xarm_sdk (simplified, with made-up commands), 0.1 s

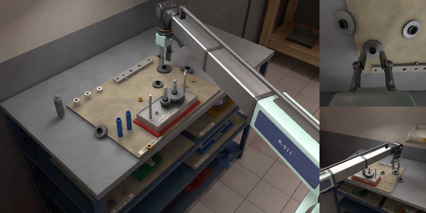R 901 -343 66, 0 0 -100, -2 100 0, 36. Base. Camera 125 540 826, 50 -55 -66, -73 -68 1
arm.set_servo_cartesian([901.2, -343.5, 65.8, 179.8, 0.0, -178.9])
arm.set_gripper_position(323)
base.move(0.0, 0.0, 0.0)

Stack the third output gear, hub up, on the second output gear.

arm.set_servo_cartesian([901.7, -343.1, 62.2, 179.8, 0.0, -178.9])
base.move(-0.2, 0.0, 0.0)
